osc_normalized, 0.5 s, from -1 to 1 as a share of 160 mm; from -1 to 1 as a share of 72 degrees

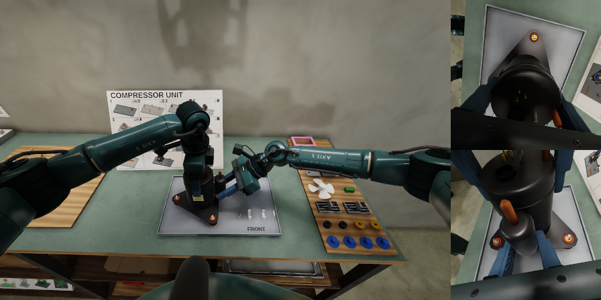R 467 -46 75, -1 79 -62, 100 2 0, 34. L 476 15 125, 0 3 -100, 99 -15 0, 84. Base. Head -8 41. Camera 114 -12 553, 74 -11 -66, -14 -99 0

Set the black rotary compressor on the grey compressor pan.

[-0.004, 0.001, -0.013, -0.003, 0.003, 0.001, 0.17, 0.001, 0.003, -0.029, -0.004, 0.002, -0.001, -0.98, 0.000, 0.000, 0.000, 0.000, 0.000]
